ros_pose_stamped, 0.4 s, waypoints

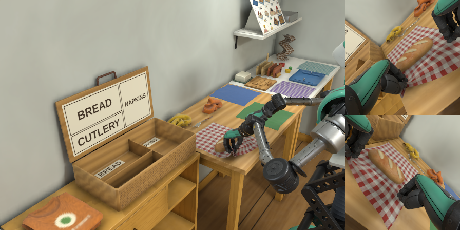R 475 -52 847, 2 2 -100, 99 16 2, 0, tips 14 45 121, 22 48 125, 5 46 124, -12 48 122, -27 50 109. L 475 136 847, 1 0 -100, -99 17 -1, 0, tips 13 -38 124, 21 -48 125, 3 -47 126, -12 -47 122, -28 -49 109. Base. Camera -87 1342 1712, 54 -70 -46, -80 -61 0
right_pose: {position: {x: 0.4754, y: -0.0522, z: 0.8467}, orientation: {x: 0.647, y: 0.762, z: 0.013, w: 0.002}}
right_gripper: {position: 0.0000}
right_thumb: {thumb_x: 0.0139, thumb_y: 0.0450, thumb_z: 0.1214}
right_index: {index_x: 0.0218, index_y: 0.0479, index_z: 0.1249}
right_middle: {middle_x: 0.0047, middle_y: 0.0461, middle_z: 0.1245}
right_ring: {ring_x: -0.0124, ring_y: 0.0480, ring_z: 0.1218}
right_little: {little_x: -0.0274, little_y: 0.0496, little_z: 0.1091}
left_pose: {position: {x: 0.4753, y: 0.1360, z: 0.8468}, orientation: {x: -0.646, y: 0.763, z: -0.001, w: 0.003}}
left_gripper: {position: 0.0000}
left_thumb: {thumb_x: 0.0135, thumb_y: -0.0384, thumb_z: 0.1243}
left_index: {index_x: 0.0215, index_y: -0.0477, index_z: 0.1248}
left_middle: {middle_x: 0.0031, middle_y: -0.0474, middle_z: 0.1255}
left_ring: {ring_x: -0.0123, ring_y: -0.0472, ring_z: 0.1219}
left_little: {little_x: -0.0280, little_y: -0.0488, little_z: 0.1092}
base: {forward: 0.0000, left: 0.0000, turn_left: 0.000}

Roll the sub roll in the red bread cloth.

right_pose: {position: {x: 0.4905, y: -0.0516, z: 0.8736}, orientation: {x: 0.647, y: 0.760, z: -0.042, w: -0.046}}
right_thumb: {thumb_x: 0.0164, thumb_y: 0.0583, thumb_z: 0.1158}
right_index: {index_x: 0.0203, index_y: 0.0394, index_z: 0.1208}
right_middle: {middle_x: 0.0039, middle_y: 0.0453, middle_z: 0.1228}
right_ring: {ring_x: -0.0124, ring_y: 0.0504, ring_z: 0.1219}
right_little: {little_x: -0.0275, little_y: 0.0527, little_z: 0.1091}
left_pose: {position: {x: 0.4917, y: 0.1355, z: 0.8742}, orientation: {x: -0.641, y: 0.764, z: 0.054, w: -0.044}}
left_thumb: {thumb_x: 0.0198, thumb_y: -0.0759, thumb_z: 0.1040}
left_index: {index_x: 0.0182, index_y: -0.0275, index_z: 0.1142}
left_middle: {middle_x: 0.0049, middle_y: -0.0358, middle_z: 0.1196}
left_ring: {ring_x: -0.0124, ring_y: -0.0472, ring_z: 0.1219}
base: {forward: 0.0000, left: -0.0001, turn_left: 0.000}
